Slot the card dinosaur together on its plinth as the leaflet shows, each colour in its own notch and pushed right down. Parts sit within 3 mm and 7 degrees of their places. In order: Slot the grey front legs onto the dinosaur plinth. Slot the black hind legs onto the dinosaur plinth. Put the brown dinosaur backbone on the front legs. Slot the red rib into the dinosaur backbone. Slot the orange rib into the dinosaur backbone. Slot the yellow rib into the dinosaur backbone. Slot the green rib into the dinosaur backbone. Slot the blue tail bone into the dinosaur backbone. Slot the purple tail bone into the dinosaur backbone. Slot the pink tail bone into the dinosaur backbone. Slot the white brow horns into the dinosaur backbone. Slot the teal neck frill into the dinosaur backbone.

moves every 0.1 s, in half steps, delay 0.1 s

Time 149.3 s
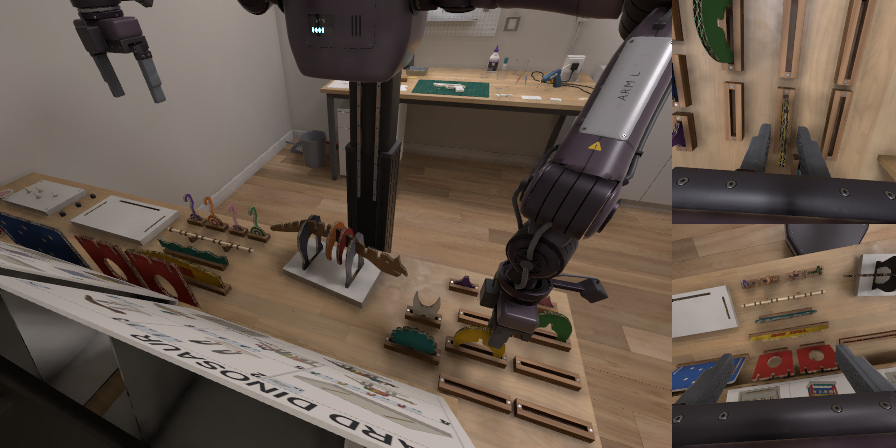C540 R402545406500600500590500457110e400455480 L565631325500600500464500407028e603512367

hold
hold
L499498502500500500472
L499498502
hold
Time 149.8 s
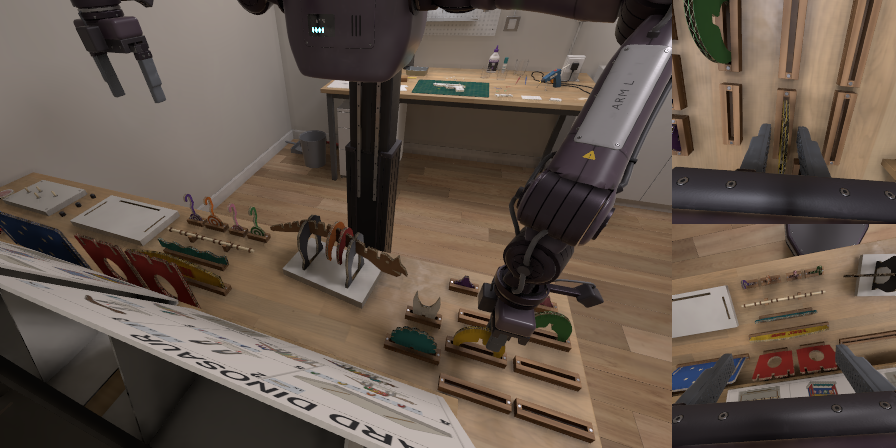C540 R402545406500600500590500457110e400455480 L566633325500600500464500407028e602513366

hold
hold
hold
hold
hold
L499472502
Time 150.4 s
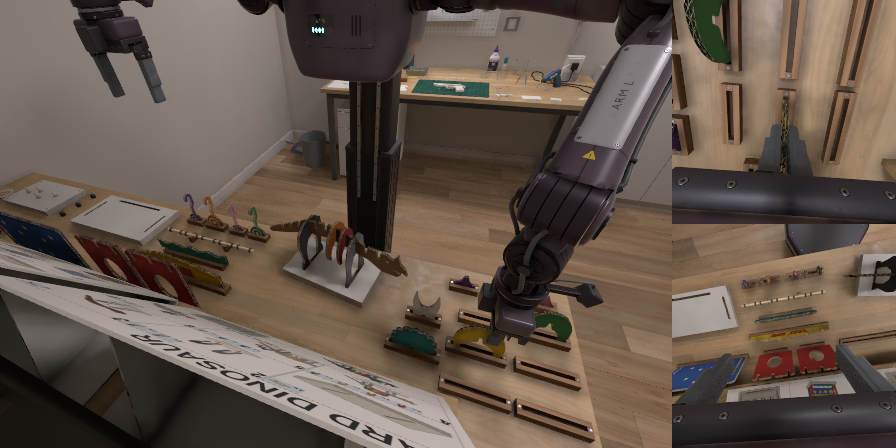C540 R402545406500600500590500457110e400455480 L566633325500600500464500407006e602513366

L499442502
L495420507498510499500
L489410511498520499500
L482416516500528500500
L476428520502534501500
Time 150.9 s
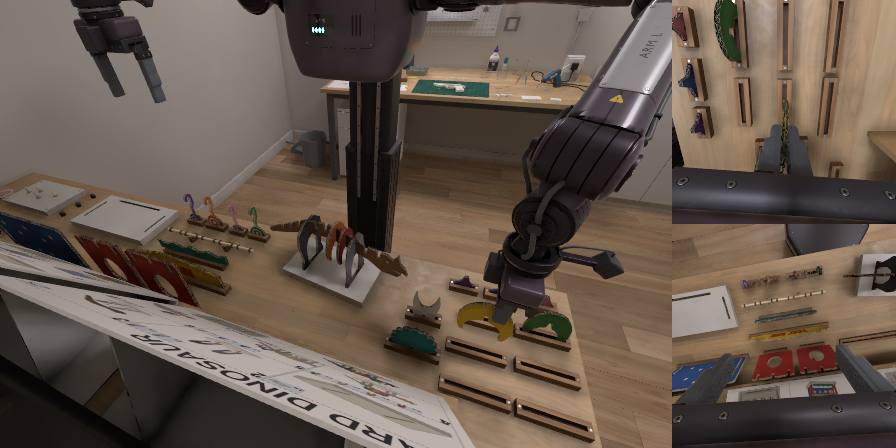C540 R403545406500600500590500457110e400455480 L564615326500600499455499411006e609507371

L468436524503536499500e503480499
Re502498494 L461442527500536500500e495480496
L454450533500536500500
L452456536500536500500
L450460537500536500500
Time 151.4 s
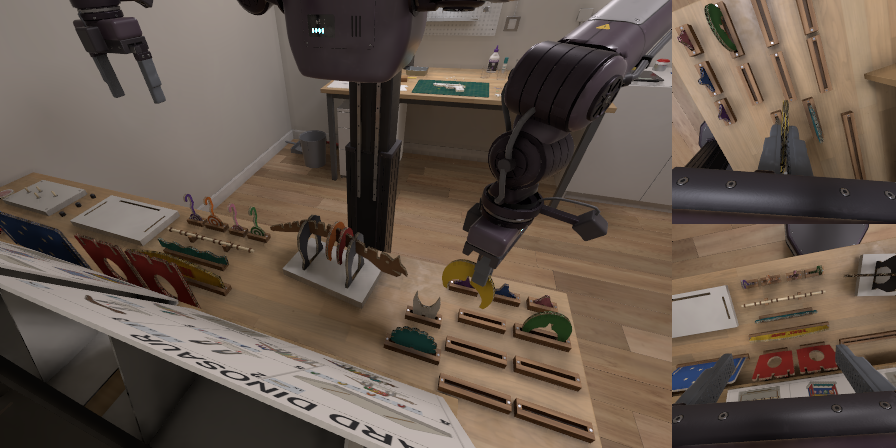C540 R402545406500600500590500457110e400455480 L553599333500600499427499432006e610502372

L446466540502534501500
L444472541502534501500
L443476543501536498500
L441480542500536500500e462482471
L440482544500536500500
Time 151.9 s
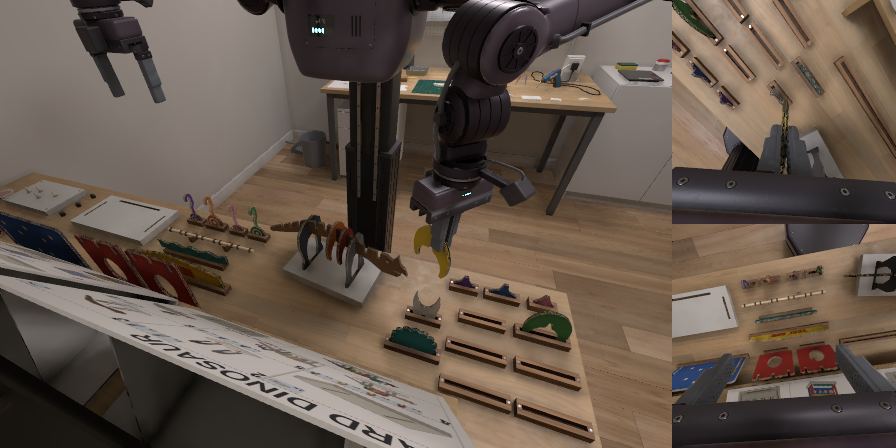C540 R402545406500600500590500457110e400455480 L538591344500600500408500460006e605500368

L440486544500534500500
L440490544502534501500
L440492544502536501500e441476471
L440494544499536502500e437468474
L441494542499534502500
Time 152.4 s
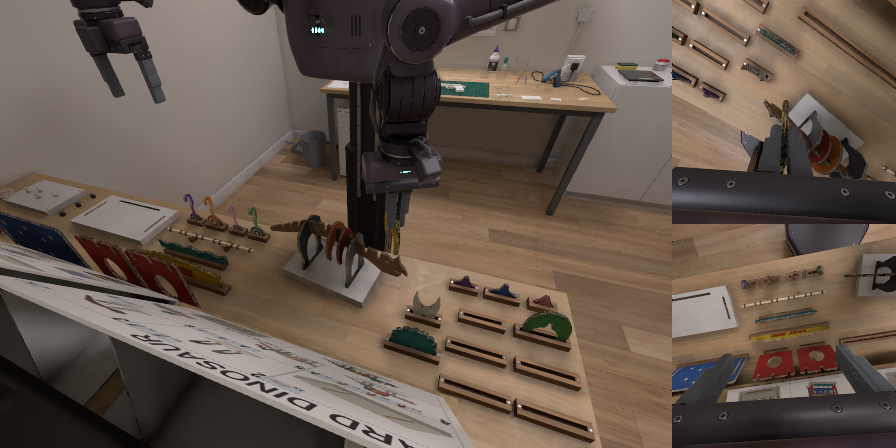C540 R402545406500600500590500457110e400455480 L521588356500600500400500493006e592495360

L440496544500534500500
L440500544500536500500
L441502542502536501500
L441502542502536501500
L442502545499534502500e426492490
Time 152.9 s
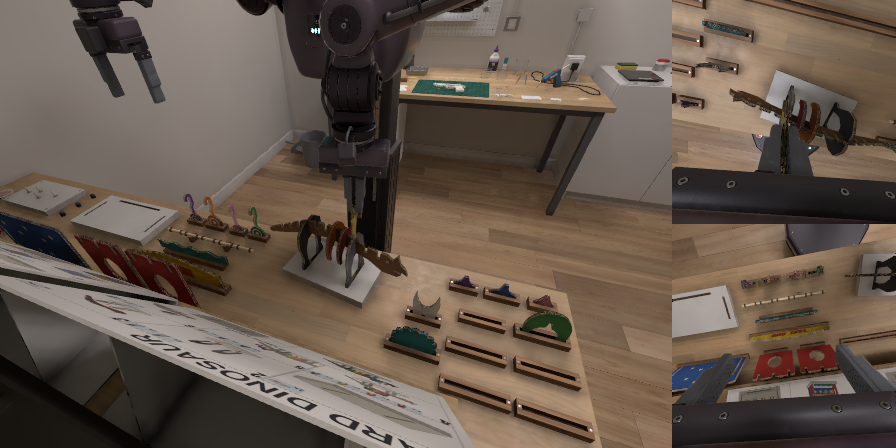C540 R402545406500600500590500457110e400455480 L504588367500600500404500527006e573492354

L442504545499530502500
L444506541500526500500
L455506535500516500500
L468504525500508500500
L486502513
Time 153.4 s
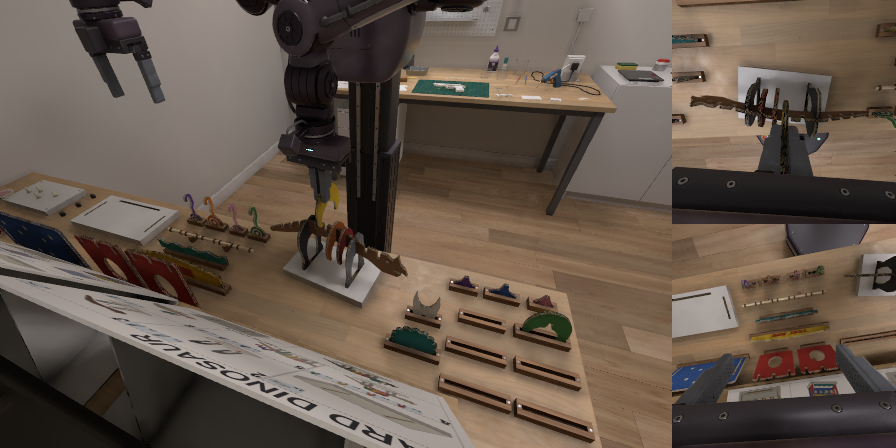C540 R402545406501600500590500457110e400455480 L489589378501600500413501549006e553491352

L498500504501500503500
hold
hold
hold
hold
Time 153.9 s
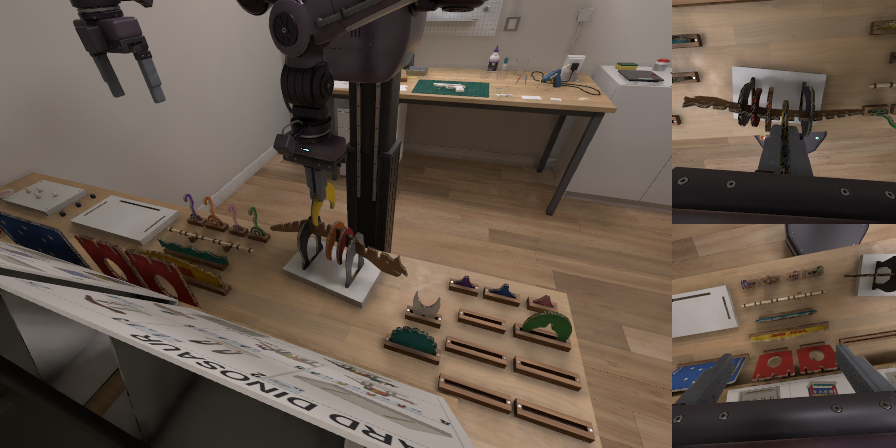C540 R402545406500600500590500457110e400455480 L488590379500600500413500549006e551492352

hold
L504500502
hold
hold
hold
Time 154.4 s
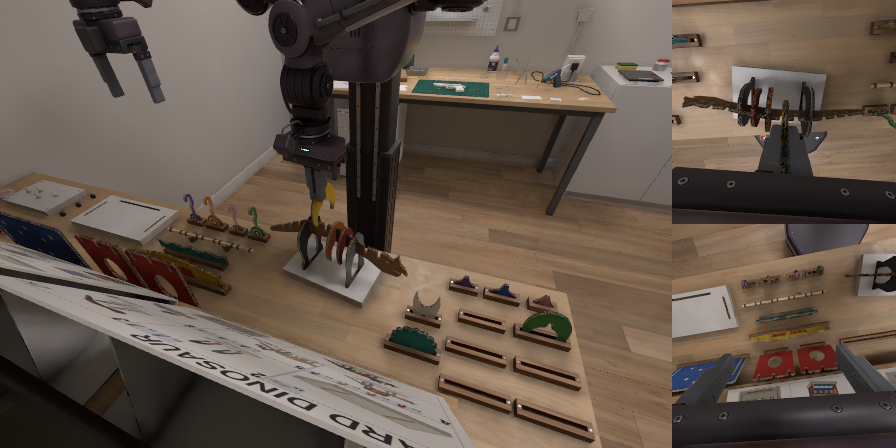C540 R402545406501600500590499457110e400455480 L488590379500600500413500549006e551492352

hold
L502516501
L503536499
L504552500
L504558502
L502556501
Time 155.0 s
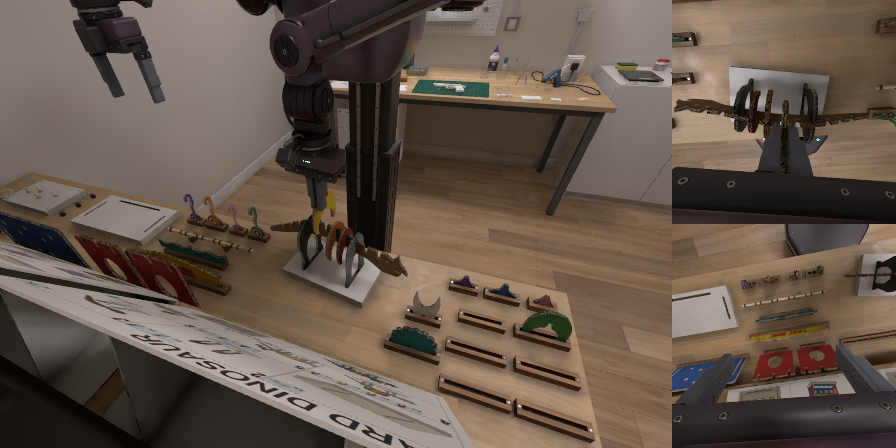C540 R402545406501600500590499457110e400455480 L488597379500600501413500549006e549496352

L502546501
L504524502
L504506502
hold
hold
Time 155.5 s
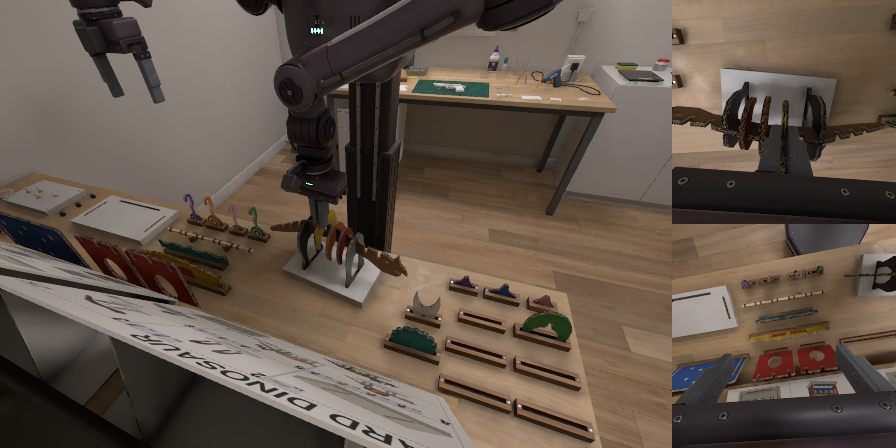C540 R402545406501600500590500457110e400455480 L488607379500600500413500549006e547502352

hold
L502502501
L502508501e493498501
L504510502
L504510502
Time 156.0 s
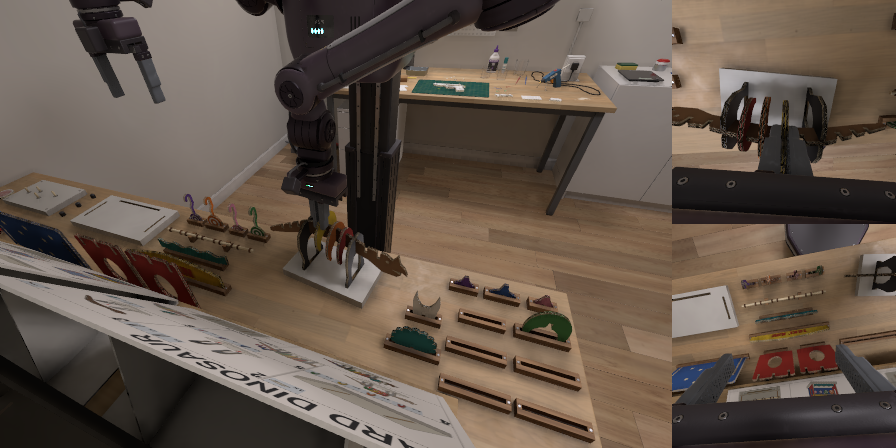C540 R402545406501600500590500457110e400455480 L488608379500600500413500549006e547502352

L502510501
L502510501
L504510502
L504510502
L502510501
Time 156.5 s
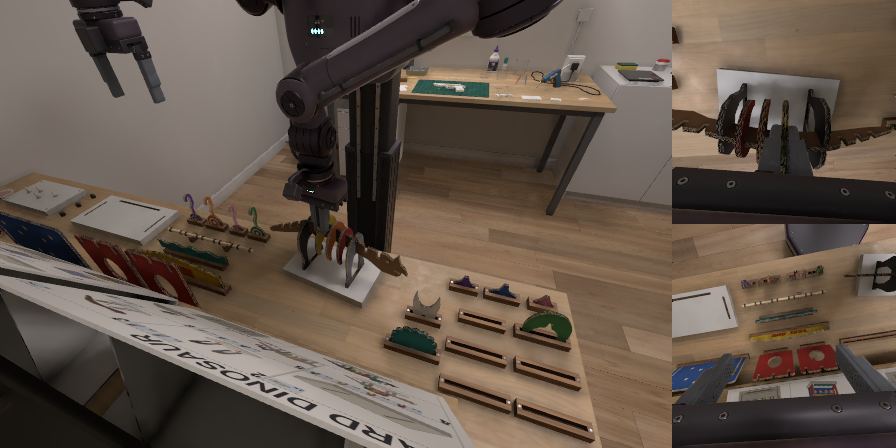C540 R402545406501600500590500457110e400455480 L488611379500600500413500549006e546504352

L502510501
L504508502
hold
hold
L502500501498500499510
L502500501500500500509
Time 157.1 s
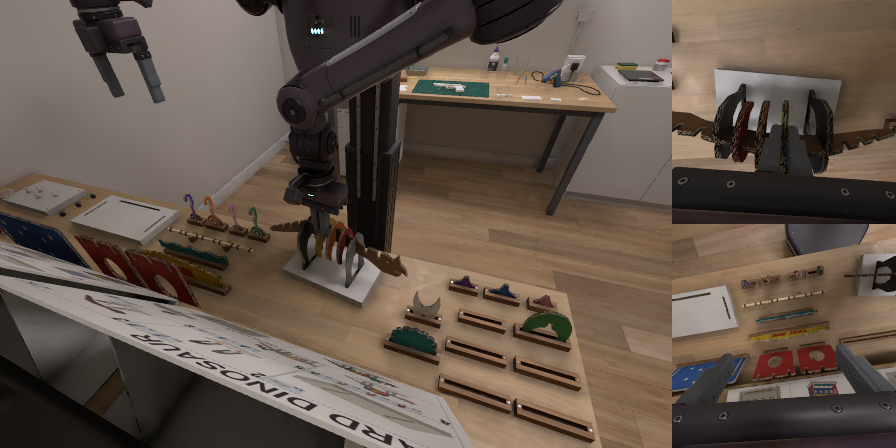C540 R402545406501600500590500457110e400455480 L488613379500600500413500549006e546505352

L502500501500500500500
hold
hold
hold
L504494502
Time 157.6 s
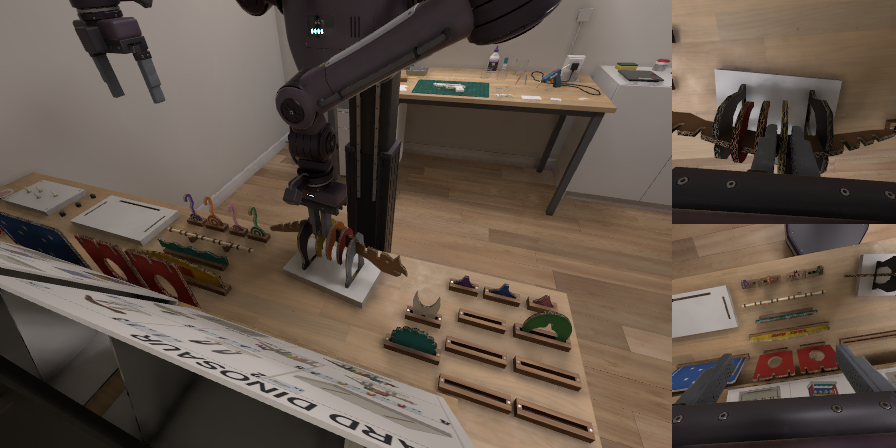C540 R402545406501600500590499457110e400455480 L488613379500600500413500549015e545506352

L504472502
L502446501
L506422500
L517412496500498500513
L549442482500488500500
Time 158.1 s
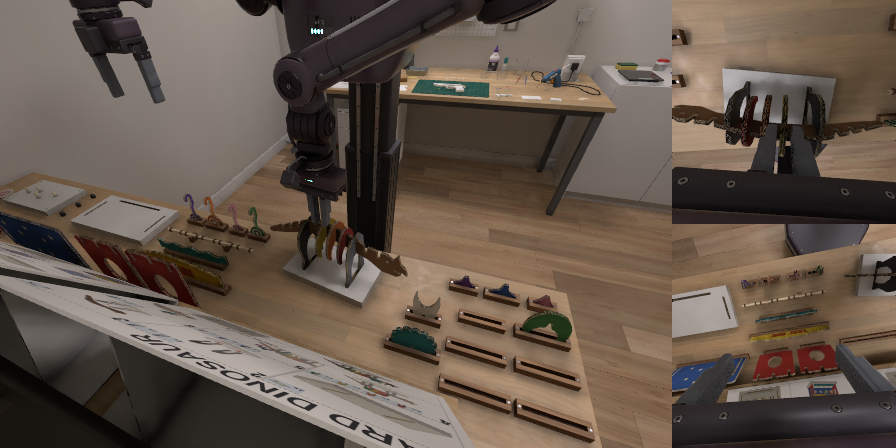C540 R402545406501600500590499457110e400455480 L488602378500600500413500549015e548499352

L578480470500478500500e590484499
L588502466500470500500e592496504
L581508467500466500500e583504509
L576512469501464498500e580510512
L575516471501464498500e577514517
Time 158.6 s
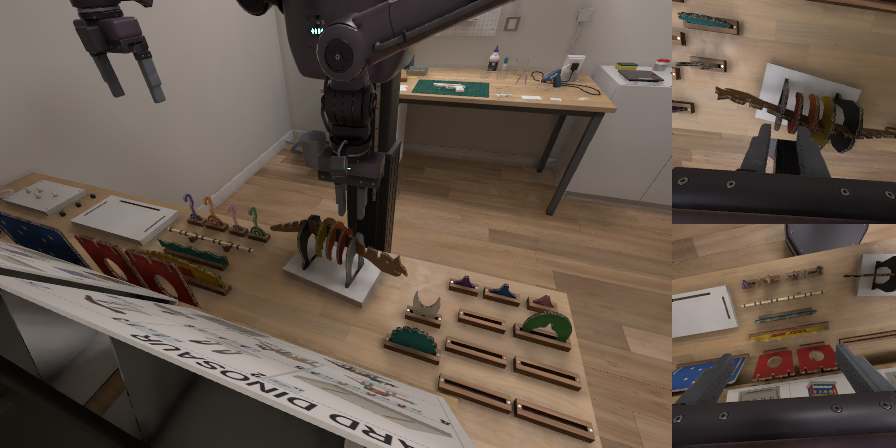C540 R402545406501600500590500457110e400455480 L507596371500600500404500529028e571495353

L574516473500464500500e577512524
L575516471500464500500
L575516471500466500500
L577518472498466499500
L575520471498464499500
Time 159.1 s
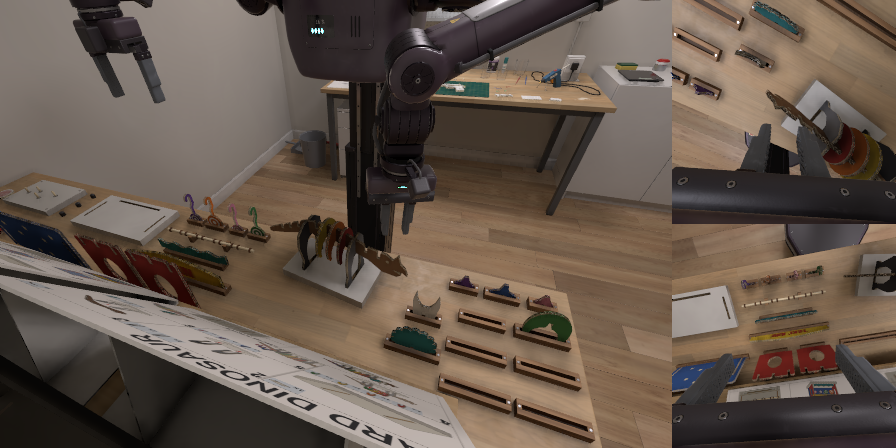C540 R402545406501600500590499457110e400455480 L527600362500600501400500495028e593499360

L573520472500464500500
L573518470500464500500
L573518470500464500500
L574520473500466500500
L574520473499466497500
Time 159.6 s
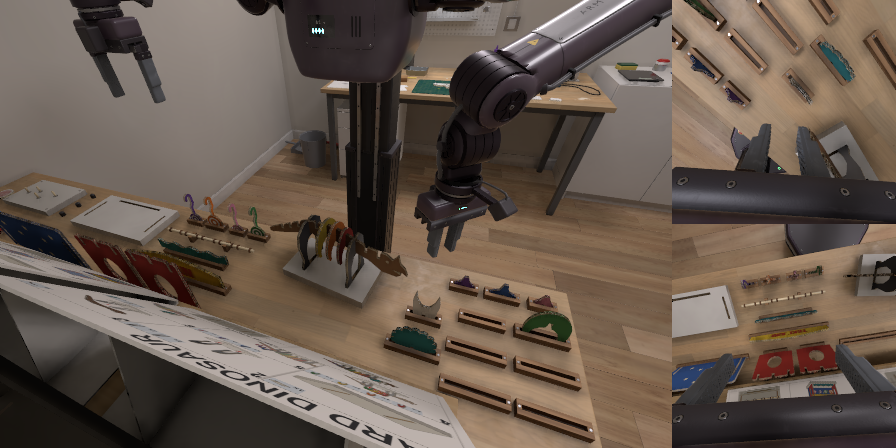C540 R402545406501600500590500457110e400455480 L547606354499600500408499461028e611503373

L573520472499464497500
L571520471500464500500
L571520471500464500500
L573520472498466499500
L573522472498466499500
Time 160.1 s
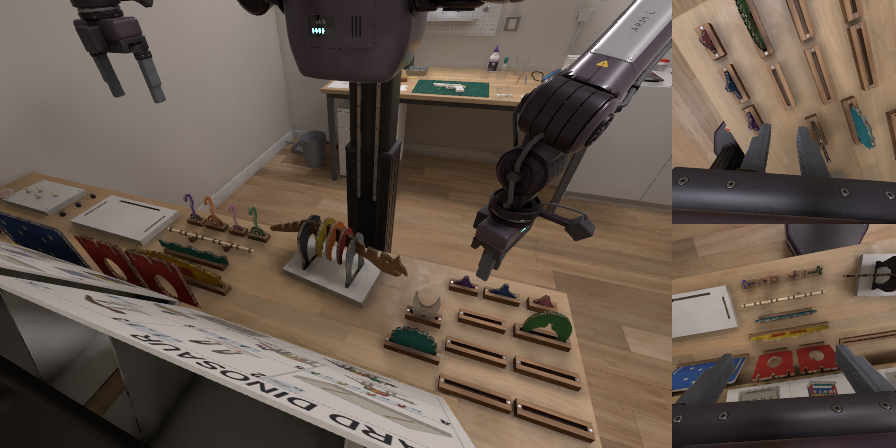C540 R402545406500600500590500457110e400455480 L568612345500600501426500432028e620506383

L573522472500464500500
L567518474500466500500
L562518476498470499500
L557516478498474499500
L552514479500478500500
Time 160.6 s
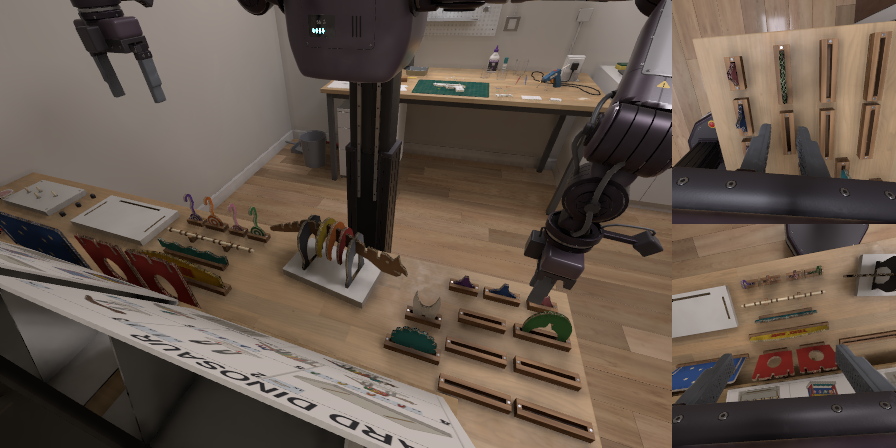C540 R402545406500600500590500457110e400455479 L587618337500600500452500412028e622507388

L547512481500484500500
L541512485498490499500
L530510491
L518504494500498500500
L509500499
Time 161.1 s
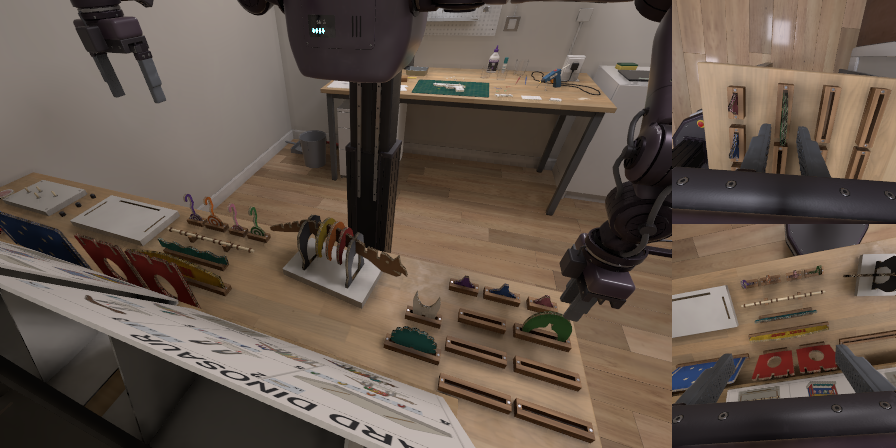C540 R403545406500600500590500457110e400455479 L599622332500600500464500407028e622507387

L504498502
hold
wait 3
L497498503
hold
hold
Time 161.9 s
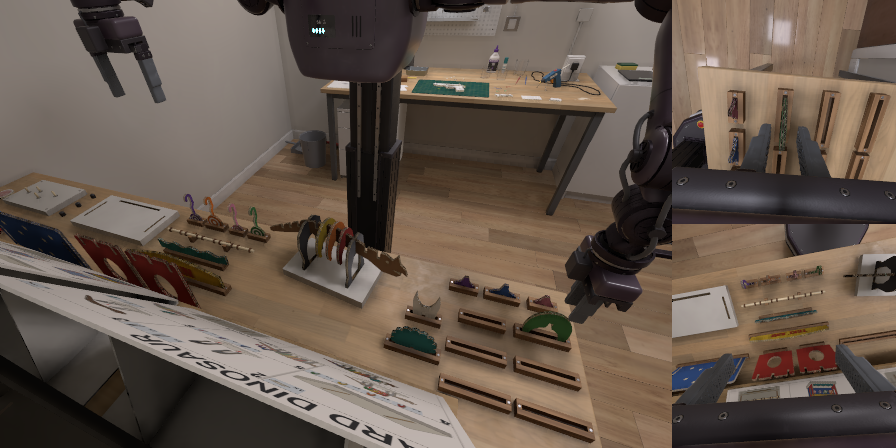C540 R403545406500600500590500457110e400455479 L601623332500600500464500407028e622507387

L498498504
hold
hold
L498512504
L498528504
L499538502
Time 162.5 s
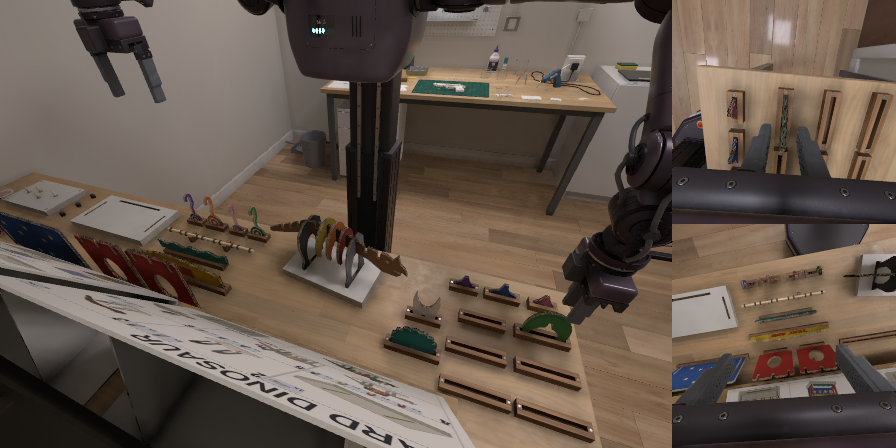C540 R403545406500600500590500457110e400455479 L600625332500600500464500407028e621508386

L499540502
L499528502
L498512504
hold
hold
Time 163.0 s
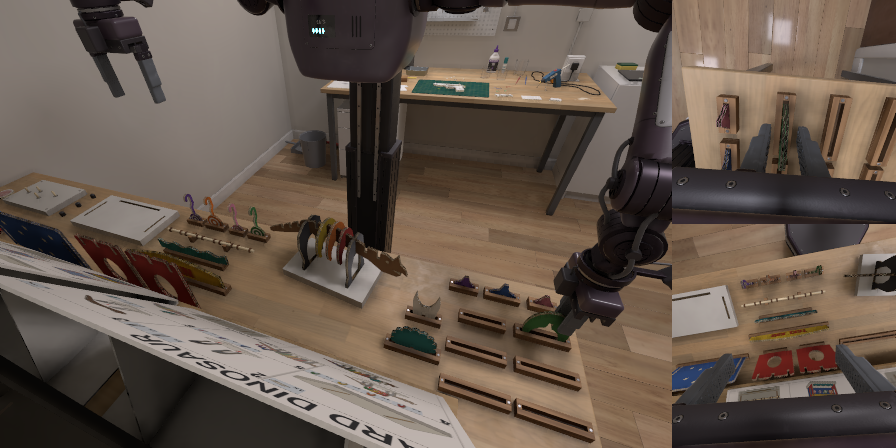C540 R402545406500600500590500457110e400455480 L600633332500600500464500407028e618509381

L499498502498500499472
hold
hold
hold
hold
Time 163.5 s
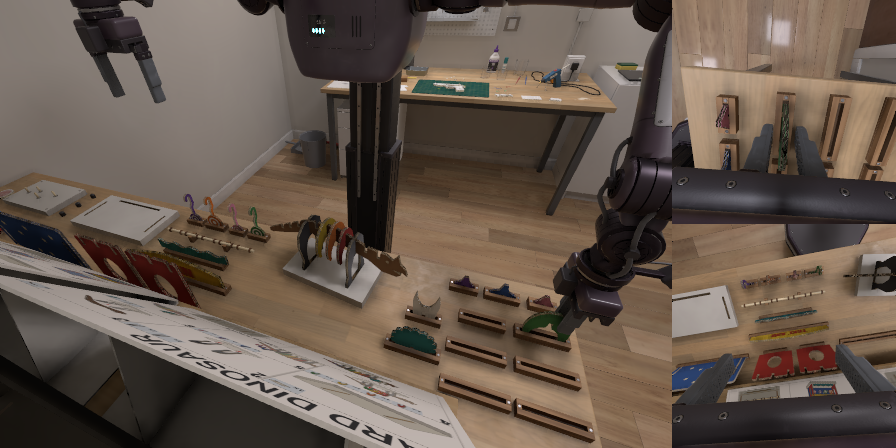C540 R402545406500600500590500457110e400455479 L600633332500600500464500407016e618509382

hold
hold
hold
L499470502
L498438504
L485416509500506500500
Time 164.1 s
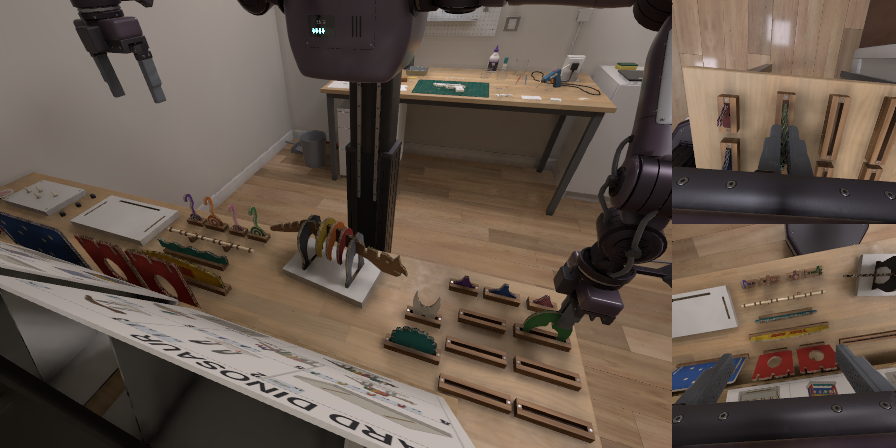C540 R402545406500600500590500457110e400455480 L600630332500600500464500407006e619509383

L470408515502512501500
L451418523502522501500
L433434530501532498500
L423448533501538498500
L421456534500538500500
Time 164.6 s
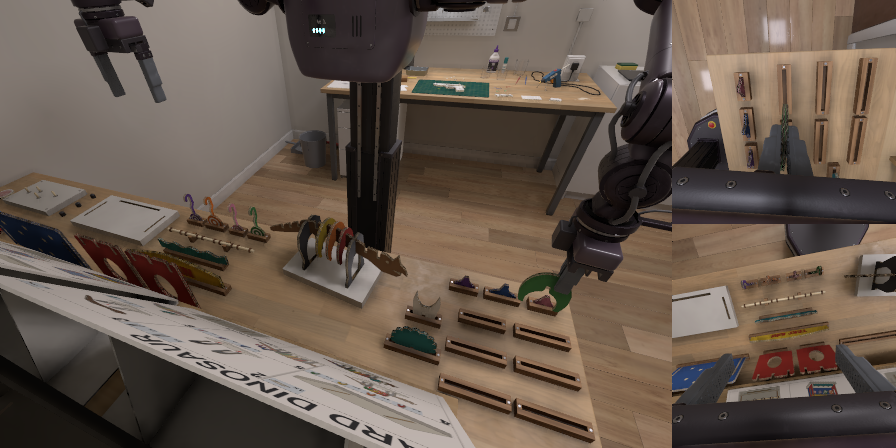C540 R403545406500600500590500457110e400455479 L590609336500600500450500414006e625507393

L420462536502536501500
L419466538502536501500
L416472539500538500500
L417474537500538500500
L417476537502536501500
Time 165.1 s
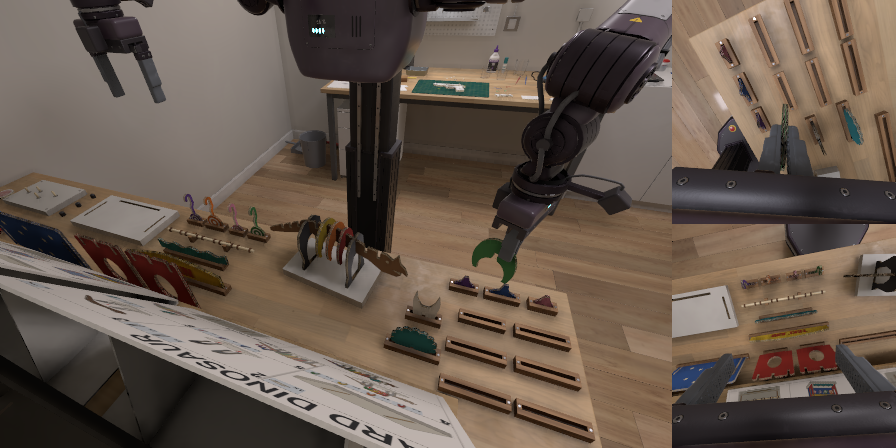C540 R402545406500600500590500457110e400455479 L568599346500600500422500437006e623506388

L415478538501536503500
L416480539500538500500
L416480539500536500500e449490440
Re500496496 L416482539500536500500e439486438
L415484538500538500500e429480437
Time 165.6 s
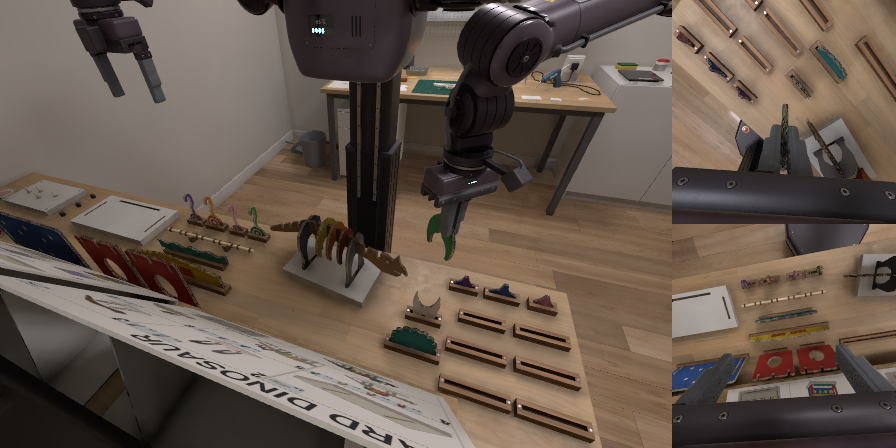C540 R402545406500600500590500457110e400455479 L545593355500600500405500468006e612504374

L415486538502538501500e422466439
L415486538502536501500e413460444
L415488538499536502500e405468451
L416490539499536502500e402464461
L416488539500536500500e399468466
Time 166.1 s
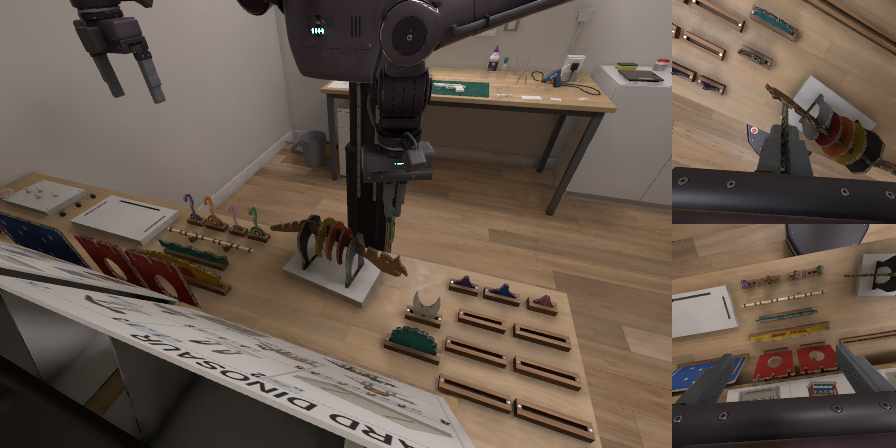C540 R402545406500600500590500457110e400455480 L521590365500600500400500504006e589496358

L416490539500536500500e398484474
L414494540502538501500e397494483
L415496538501536503500e399494492
L420498536499530502500
L427500534499524502500
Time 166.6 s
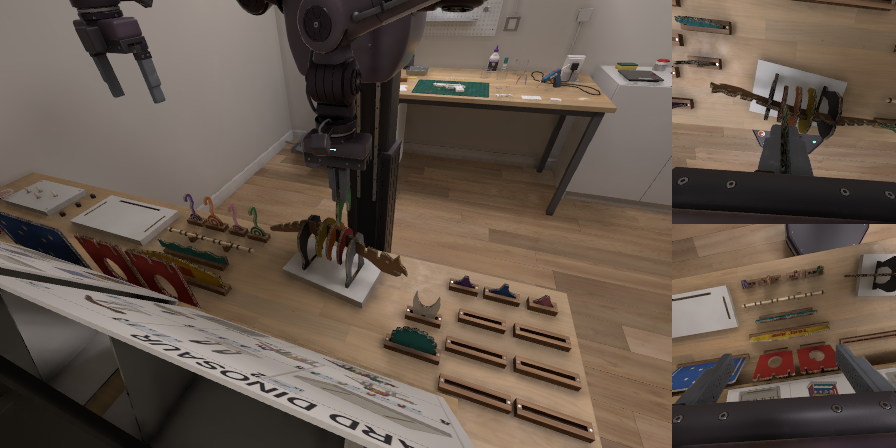C540 R402545406500600500590500457110e400455480 L497588376500600500408500538006e560491352

L443506528500514500500
L462510519500506500500
L484506508
hold
hold
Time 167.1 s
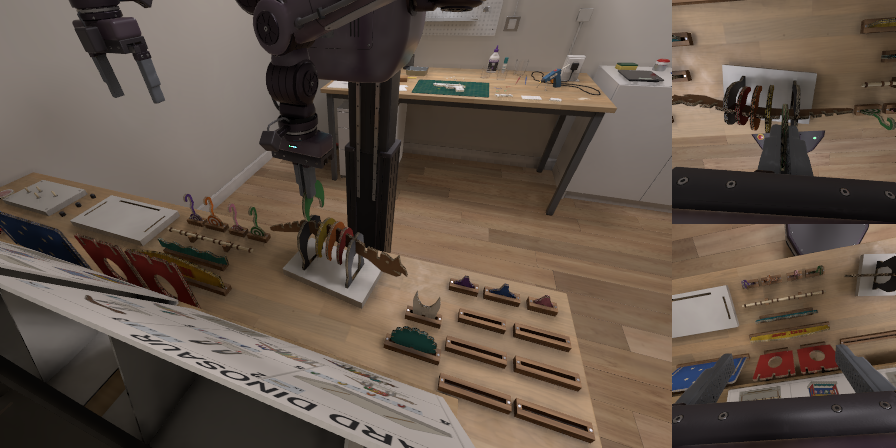C540 R402545406501600500590499457110e400455480 L482590382501600500413501549006e544492353

hold
hold
L501500503
L502510501
L502526501
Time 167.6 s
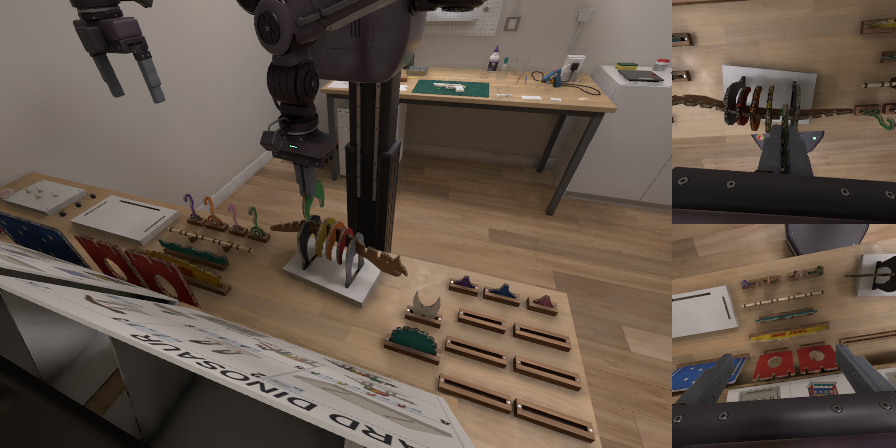C540 R402545406501600500590500457110e400455480 L483590382500600500413500549006e544492353

L504544502
L503558499
L503560499
L502554501
L503536503499500502500
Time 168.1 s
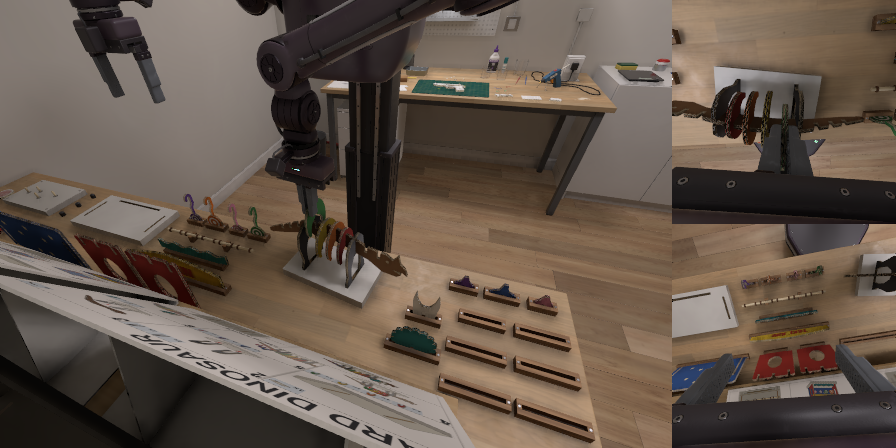C540 R402545406501600500590500457110e400455480 L482602382501600500413501549006e541500353

L503514503
hold
hold
hold
hold
L503500499
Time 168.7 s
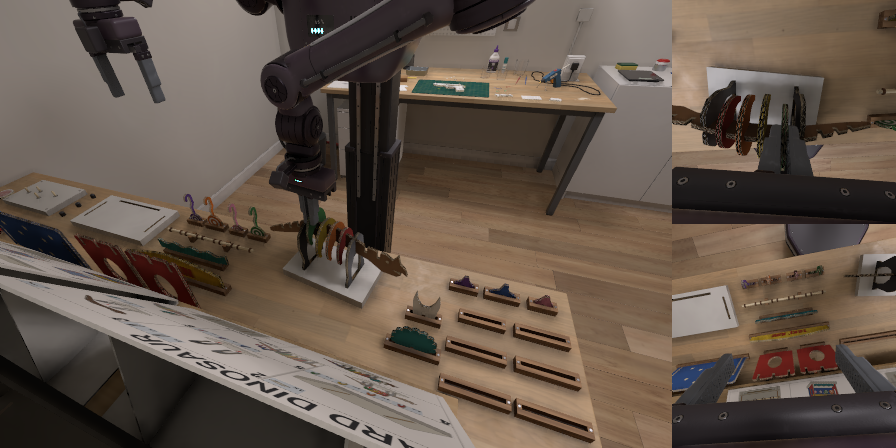C540 R402545406501600500590500457110e400455480 L483607382500600500413500549006e541503353

L505500498
hold
hold
hold
L504502502
L504506500
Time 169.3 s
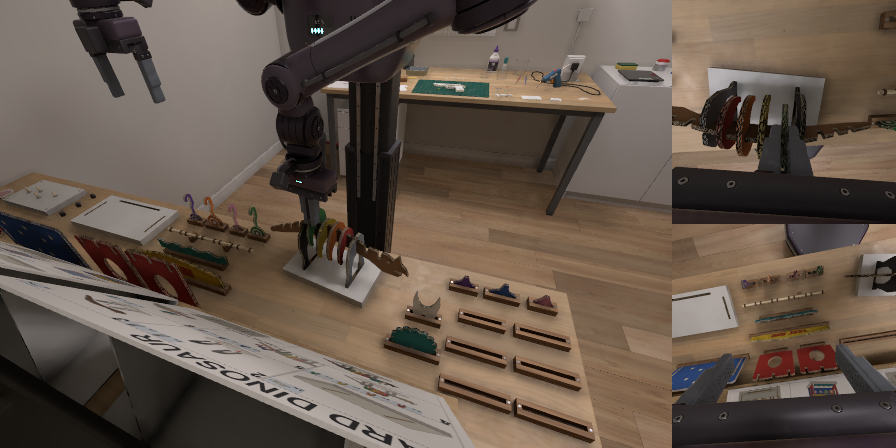C540 R402545406501600500590500457110e400455480 L483607381500600500413500549006e541503353

L504506500
L504504500
L504504500
L504506502e496500500
L503508503e493502501
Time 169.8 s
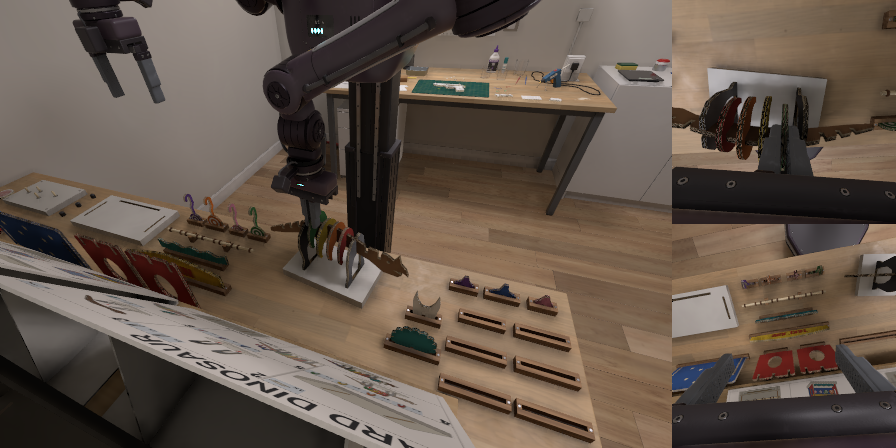C540 R402545406501600500590500457110e400455480 L483609381500600500413500549006e541504353

L501510503e496506500
L502510501e498506499
L502508501
L504510502
L502510501
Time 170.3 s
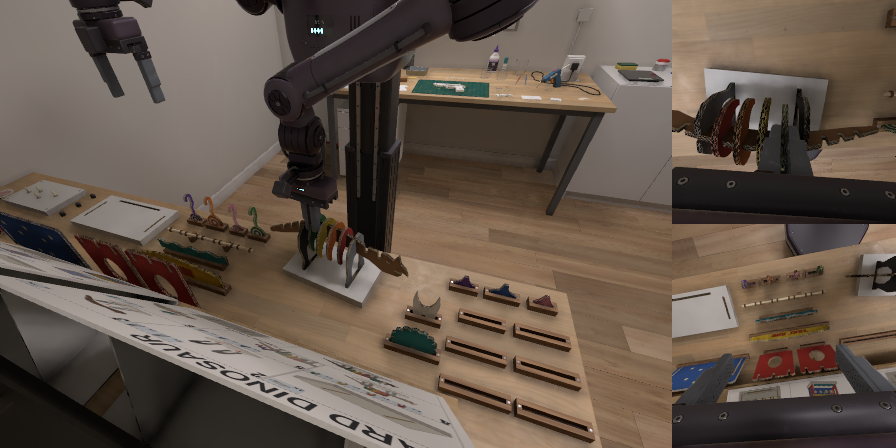C540 R402545406501600500590499457110e400455480 L483612381500600500413500549006e540505353

L501510503
hold
hold
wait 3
L504500502
hold
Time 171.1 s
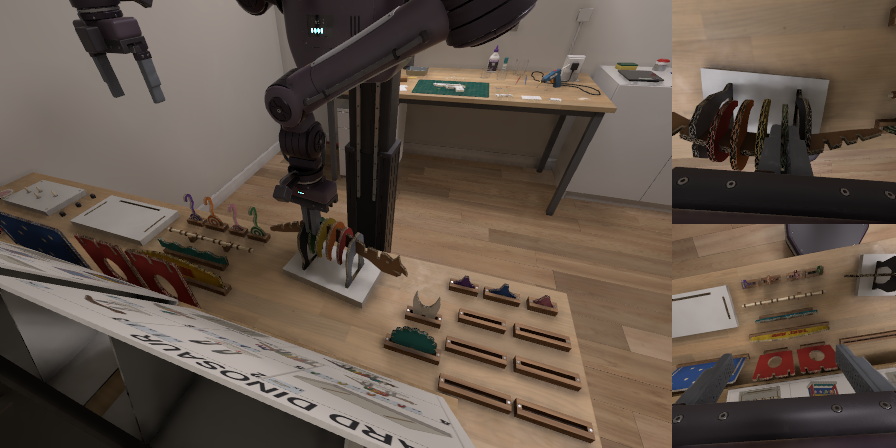C540 R402545406501600500590500457110e400455480 L483614382500600500413500549006e540506353

L504502502
hold
hold
L504500502
hold
hold
L502500501
hold
hold
L504500502500500500510
L504500502500500500509
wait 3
